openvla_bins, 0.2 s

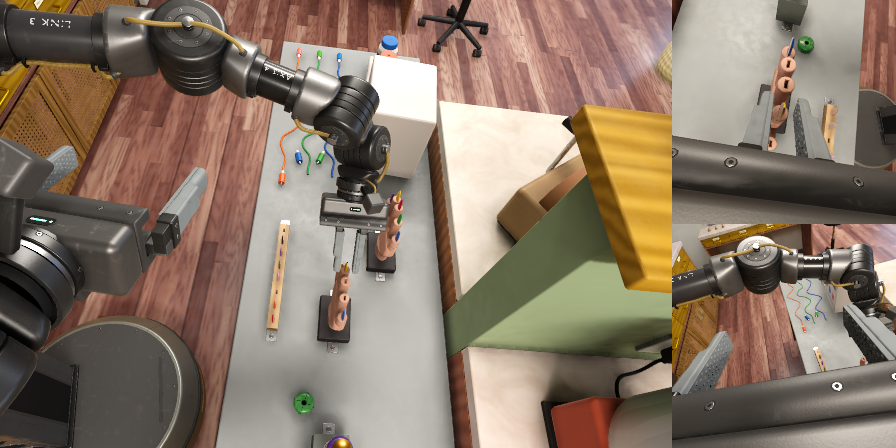R -183 -46 376, 11 -59 80, 99 16 -2, 110. L 18 71 743, -12 96 27, -99 -10 -7, 21. Camera 863, 11 -51 -85

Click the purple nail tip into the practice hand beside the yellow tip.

128 128 128 128 128 128 255 127 114 115 128 128 128 49
